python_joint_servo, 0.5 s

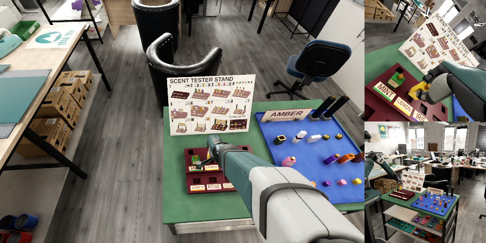R joints -87 30 112 -1 -4, 82 569 130, 5 3 -100, 0 100 3, 17, tips 15 31 124, 22 63 126, 4 64 125. Torso joints 692. Base. Head 87 53. Camera -56 248 776, 3 60 -80, 100 -5 0
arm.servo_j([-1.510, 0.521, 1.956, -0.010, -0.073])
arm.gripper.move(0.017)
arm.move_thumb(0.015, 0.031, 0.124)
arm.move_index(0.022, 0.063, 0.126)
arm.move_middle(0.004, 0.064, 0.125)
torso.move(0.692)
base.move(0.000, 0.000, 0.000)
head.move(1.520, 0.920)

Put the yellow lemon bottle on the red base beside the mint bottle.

arm.servo_j([-1.508, 0.577, 1.959, -0.071, -0.075])
arm.gripper.move(0.002)
arm.move_thumb(0.017, 0.048, 0.119)
arm.move_index(0.021, 0.051, 0.122)
arm.move_middle(0.004, 0.058, 0.122)
base.move(0.000, 0.000, 0.001)
